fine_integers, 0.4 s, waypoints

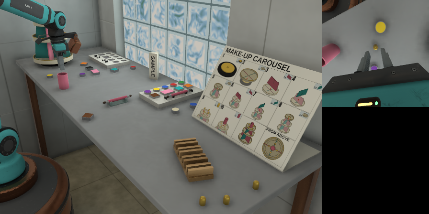R 499 83 57, 1 0 -100, 49 87 1, 31. Base. Camera -443 -1094 516, 76 48 -43, 54 -84 0
49870,8305,5683,8014,30333,79,3142,0,0,0

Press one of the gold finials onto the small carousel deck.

49808,8360,4664,8031,30401,-29,3142,6,-13,2
